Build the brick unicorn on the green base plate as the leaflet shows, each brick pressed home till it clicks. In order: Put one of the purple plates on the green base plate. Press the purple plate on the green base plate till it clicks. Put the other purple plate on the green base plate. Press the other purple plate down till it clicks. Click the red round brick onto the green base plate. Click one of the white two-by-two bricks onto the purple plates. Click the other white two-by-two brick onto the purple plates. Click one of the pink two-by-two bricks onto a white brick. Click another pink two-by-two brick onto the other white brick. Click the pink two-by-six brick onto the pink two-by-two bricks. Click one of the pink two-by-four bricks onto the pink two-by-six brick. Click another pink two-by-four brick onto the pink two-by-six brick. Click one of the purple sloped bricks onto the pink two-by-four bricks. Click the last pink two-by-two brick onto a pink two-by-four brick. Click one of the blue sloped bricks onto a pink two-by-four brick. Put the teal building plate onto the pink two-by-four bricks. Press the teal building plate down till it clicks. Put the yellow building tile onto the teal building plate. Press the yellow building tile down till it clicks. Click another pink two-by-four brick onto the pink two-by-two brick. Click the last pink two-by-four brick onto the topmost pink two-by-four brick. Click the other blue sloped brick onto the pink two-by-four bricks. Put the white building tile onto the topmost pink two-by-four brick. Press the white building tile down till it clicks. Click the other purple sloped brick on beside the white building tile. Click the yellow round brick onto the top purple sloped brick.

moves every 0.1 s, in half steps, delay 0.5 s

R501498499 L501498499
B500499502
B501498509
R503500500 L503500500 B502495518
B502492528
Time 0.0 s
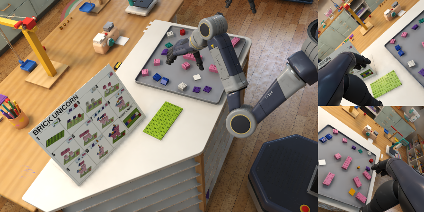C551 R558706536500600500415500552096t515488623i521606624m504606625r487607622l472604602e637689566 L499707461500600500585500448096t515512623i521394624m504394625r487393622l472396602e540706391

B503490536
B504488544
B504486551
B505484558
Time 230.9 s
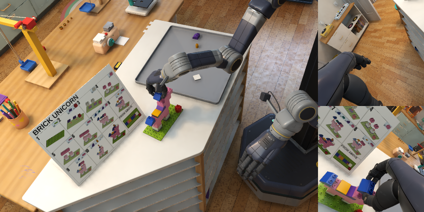C551 R467743455500600501416499554026t515527624i523569625m506569625r490543556l478542551e541731486 L548729368500600500586500552096t515512623i521394624m504394625r487393622l472396602e629728372

R502500507499498501500
R502502510499496501500
R502502507
R501504504500498500500
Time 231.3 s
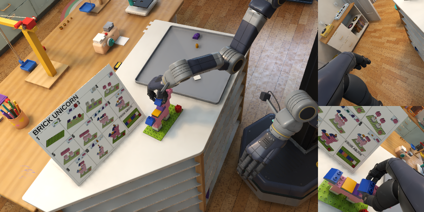C551 R467749454500600501416499554026t515527624i523569625m506569625r490543556l478542551e543733487 L548729368500600500586500551096t515512623i521394624m504394625r487393622l472396602e629728372

R503506503
R504506504
hold
R501504504
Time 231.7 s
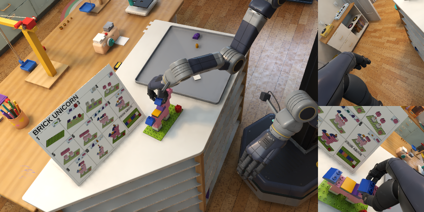C551 R467750455499600500415499552026t515527624i523569625m506569625r490543556l478542551e543734488 L548729368500600500586500551096t515512623i521394624m504394625r487393622l472396602e629728372

hold
hold
R501502504
R503502506
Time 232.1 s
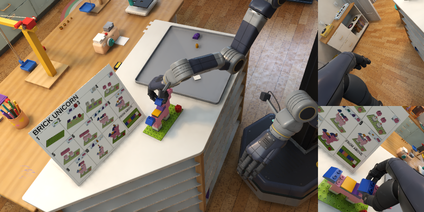C551 R468750455499600500414499552026t515527624i523569625m506569625r490543556l478542551e544735489 L548729368500600500586500551096t515512623i521394624m504394625r487393622l472396602e629728372

hold
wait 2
R501504504t501526491i499487496m500487495
R501508504t501527490i499486496
R503510503t501528490
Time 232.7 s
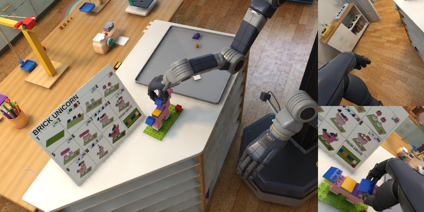C551 R468750455499600500414499552026t515527624i523569625m506568625r490543556l478542551e544735489 L548729368500600500586500552096t515512623i521394624m504394625r487393622l472396602e629728372

R503514503i498486496m500487495
R501514504
R501516504
hold
R501516504
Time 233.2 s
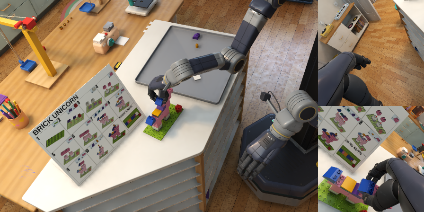C551 R468751456499600500414499552026t515528624i524568625m506568624r490543556l478542551e544735489 L548729368500600500586500551096t515512623i521394624m504394625r487393622l472396602e629728372

hold
hold
R501508504t501515496i499493498m500493498
R501500504t501500500i500499500m500499500
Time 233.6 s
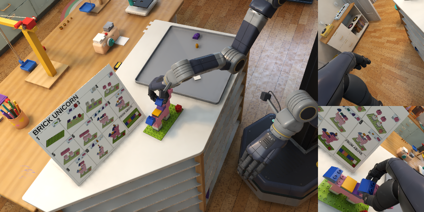C551 R468751456498600500414498552025t515527624i524568625m506568624r490543556l478542551e544735489 L548729368500600500586500552096t515512623i521394624m504394625r487393622l472396602e629728372

R501500504t500499500i500501500m500501500
R503500503t500498500i500503500m500503500
Rt499497500i500504500m500504500
hold
Rt500497500i500501500m500501500r500499502l500499501
R500496503t500495500i500502500m500502500r500498504l500499503
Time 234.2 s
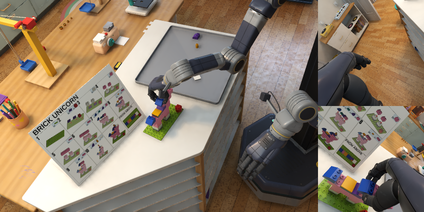C551 R468751456499600500414499552028t515525624i524569625m507569624r490543556l478542551e544735489 L548729368500600500586500551096t515512623i521394624m504394625r487393622l472396602e629728372

R500486503i500503500m500503500r500497505l501498506
R501474501r500499506l501499504
R501470501
R501472501m500500501r500500504l500500502
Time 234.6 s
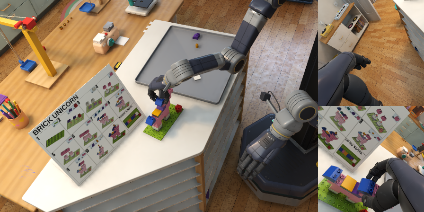C551 R468751456499600500414499552035t514522624i524573625m507573624r490543556l478542551e544735489 L548729368500600500586500551096t515512623i521394624m504394625r487393622l472396602e629728372

Rt501500500r500500502
R501494501r500500502l500500502
hold
Rl501500501
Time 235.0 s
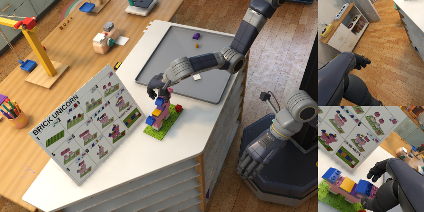C551 R468748456499600500414499552042t514518624i524575625m507575625r490540562l478540556e544734488 L548729368500600500586500551096t515512623i521394624m504394625r487393622l472396602e629728372

hold
Rt500497501i499505502m499496498
Rt500488502i497515502m498482487
Rt500479501i494522501m499470468l500500501
Rt500475498i493519498m500476459
Rt500482497i494515497m501489466l500499501
Rm501498486
